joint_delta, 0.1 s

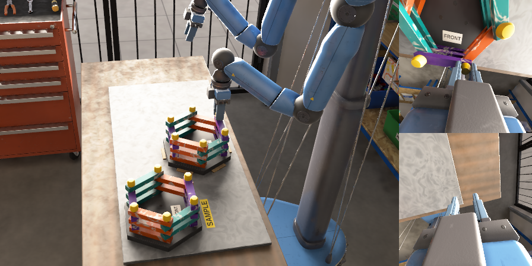R joints 35 4 127 0 -114 -35, 400 -438 1113, 23 -16 -96, -2 -99 16, 35. L joints -38 3 110 0 -113 38, 365 -9 1015, 0 0 -100, 0 -100 0, 23. Torso joints 844. Base. Camera 743 1329 2020, -18 -76 -62, -98 19 4

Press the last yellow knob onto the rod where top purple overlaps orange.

R500499499500502500500 L501501499500500499512 B500500500
